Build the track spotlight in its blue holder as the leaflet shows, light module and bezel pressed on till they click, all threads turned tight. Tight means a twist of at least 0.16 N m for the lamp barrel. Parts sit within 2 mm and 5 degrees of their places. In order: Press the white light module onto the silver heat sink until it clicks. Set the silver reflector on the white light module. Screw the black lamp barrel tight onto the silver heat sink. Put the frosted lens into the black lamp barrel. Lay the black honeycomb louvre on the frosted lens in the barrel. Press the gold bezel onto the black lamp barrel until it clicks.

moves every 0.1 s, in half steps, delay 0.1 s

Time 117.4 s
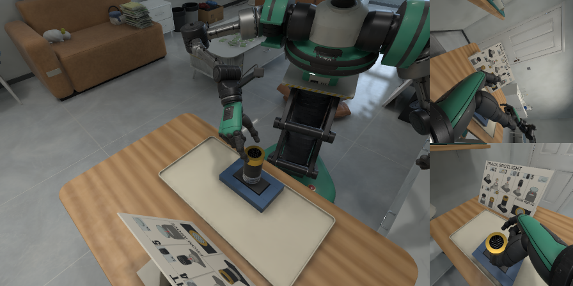C546 R521622363552582475457500410048t515504624i514590625m506544568r490541560l478540555e475589479 L606585334407483531535467588096t515512623i521394624m504394625r487393622l472396602e681638407

R458450557r500499505l500500502
R453452565m500500503r500500502
R453452568r500500502
R459458558m500500501l501500502
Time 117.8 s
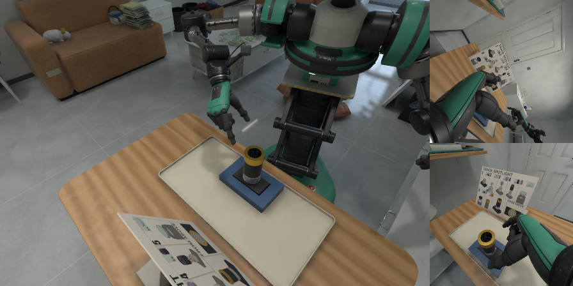C546 R512612375552582475457500410062t515494624i514599625m506544573r490540565l478540557e476583494 L606585335407483531535467588096t515512623i521394624m504394625r487393622l472396602e680638407

R472468542
R482482525
Rl500499501
R499498501
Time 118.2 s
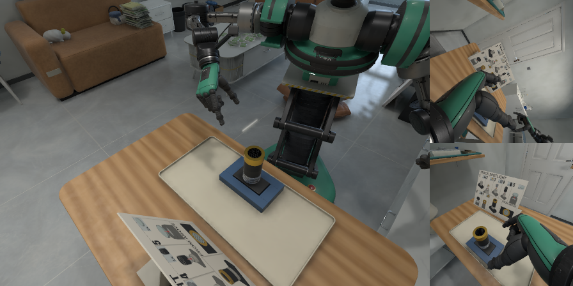C546 R506606383552582475457500410062t515494624i514599625m506544574r490540566l479540559e477580501 L606585335407483531535467588096t515512623i521394624m504394625r487393622l472396602e680638407

hold
hold
Rl501500500
hold
